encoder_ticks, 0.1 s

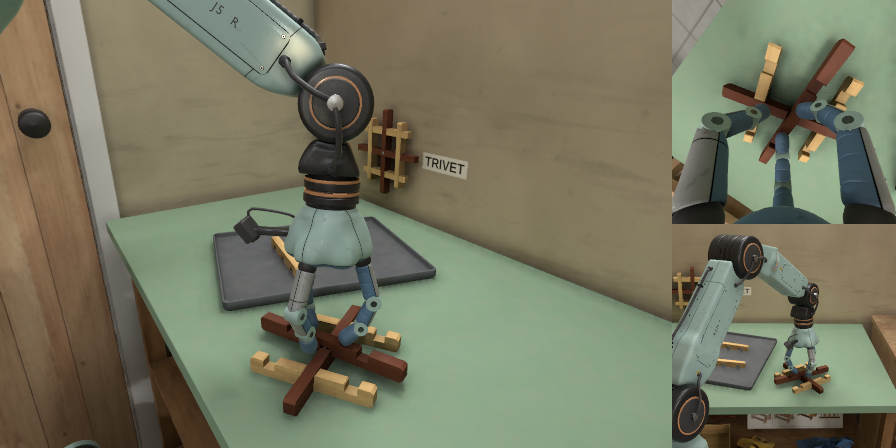R joints 40 31 88 1 55 -60, 373 -363 45, -11 -5 -99, 94 33 -12, 36, tips 0 -27 147, 24 11 145, -23 11 145. Torso joints 166. Camera 127 -696 332, 58 73 -35, 78 -62 0
2505,2403,3051,2058,2679,1369,36,0,-27,147,24,11,145,-23,11,145,166

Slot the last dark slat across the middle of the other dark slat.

2502,2414,3048,2050,2682,1376,40,0,-27,147,22,19,148,-23,18,148,166
